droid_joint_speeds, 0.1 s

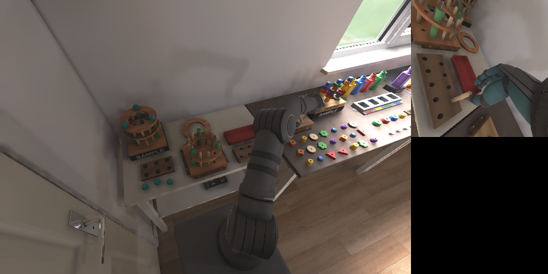R joints 33 55 -40 67 71 81 -112, 435 -357 154, 0 1 -100, 87 50 1, 24, tips 13 21 104, 20 57 105, 5 58 106. Torso joints 576. Base. Camera 12 131 744, 61 -22 -76, -34 -94 0

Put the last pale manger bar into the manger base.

[0.01, 0.00, 0.01, -0.01, -0.01, 0.00, 0.00, 0.70, 0.000, 0.000, 0.000, 0.000, 0.000, 0.000, 0.000, 0.000, 0.000, 0.000, 0.000, 0.000, 0.00]
